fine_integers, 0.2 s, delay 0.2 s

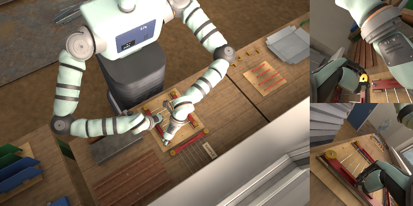R 416 -77 32, 0 1 -100, 0 100 1, 1, tips 13 31 104, 17 44 105, 6 45 105. L 516 -80 81, -1 0 -100, -53 85 0, 17, tips 12 -24 104, 20 -53 106, 6 -54 105. Base. Camera 709 -263 1001, -37 22 -90, 52 85 0
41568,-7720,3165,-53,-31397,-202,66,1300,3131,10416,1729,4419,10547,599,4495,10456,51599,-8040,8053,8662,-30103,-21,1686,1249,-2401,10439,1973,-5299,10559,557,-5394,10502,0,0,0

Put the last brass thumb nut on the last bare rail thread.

41611,-7730,2975,-54,-31408,-183,0,1563,5106,9614,1681,3286,10091,521,3941,10225,51604,-8055,6423,8604,-30112,-38,173,1557,-5073,9338,1798,-3877,10021,478,-4102,9913,-12,-2,-1
